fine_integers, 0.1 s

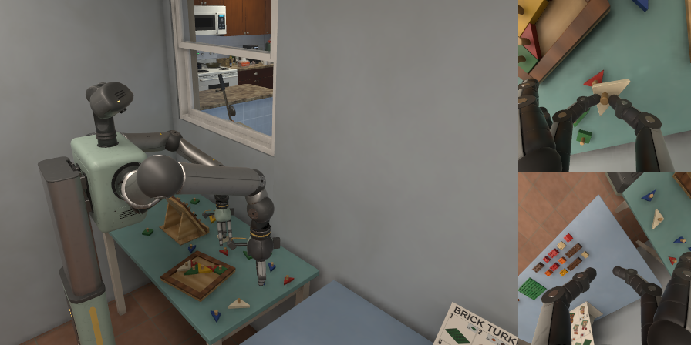R 298 -542 344, 0 -1 -100, 50 87 -1, 24, tips 0 -21 145, 23 103 129, 0 20 147, -23 103 129. L 523 51 90, -3 -7 -100, 41 91 -7, 10, tips 0 15 145, 23 -95 135, 0 -13 146, -23 -94 137. Base. Camera -247 -1268 1091, 54 73 -41, 80 -59 1
29849,-54197,34444,8124,30331,-98,2372,0,-2149,14457,2303,10270,12914,0,1993,14665,-2303,10270,12914,52350,5117,9006,-6547,-30580,1090,987,0,1464,14508,2303,-9450,13549,0,-1294,14648,-2303,-9362,13667,0,0,0

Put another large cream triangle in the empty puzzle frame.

29872,-54210,34426,8125,30335,-104,2423,0,-2177,14468,2303,10267,12928,0,2029,14676,-2303,10266,12929,46744,1700,8933,-8479,-29919,1113,0,0,1187,14427,2303,-9407,13580,0,-835,14485,-2303,-9795,13289,2,-15,-2
